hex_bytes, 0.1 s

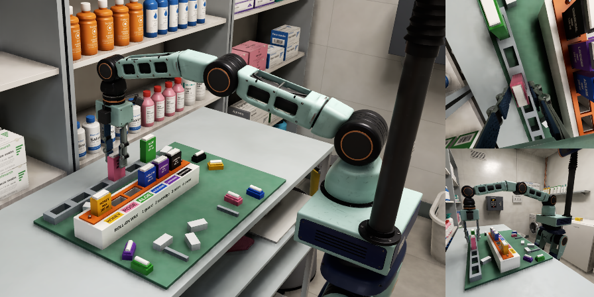R -275 747 1421, 1 100 0, 83 -1 -56, 43. Base. Camera 847, 3 44 90, 100 -6 0

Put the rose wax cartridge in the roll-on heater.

7FF803805800800800FA4800800800
